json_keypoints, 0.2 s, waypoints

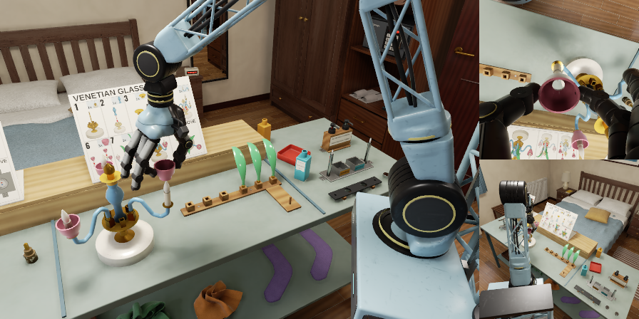R 668 -23 1150, 5 3 -100, 57 82 5, 46, tips 0 -36 175, 30 95 176, 0 33 178, -30 95 176. Base. Camera 283 652 1651, 22 -81 -54, -96 -27 1
{"arm": {"points": [661.9, -26.4, 1270.0, 648.9, -49.8, 1148.5, 686.6, 4.1, 1151.9], "thumb": [0.0, -36.0, 175.4], "index": [30.3, 94.6, 176.3], "middle": [0.0, 33.1, 177.7], "ring": [-30.3, 94.6, 176.1]}, "base": [0.0, 0.0, 0.000]}

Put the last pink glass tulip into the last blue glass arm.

{"arm": {"points": [662.6, -27.6, 1247.8, 653.7, -45.1, 1126.7, 683.1, -3.1, 1129.4], "thumb": [0.0, -22.2, 171.9], "index": [30.3, 95.1, 176.1], "middle": [0.0, 11.5, 171.8], "ring": [-30.3, 94.6, 176.0]}, "base": [0.5, 0.0, -0.001]}
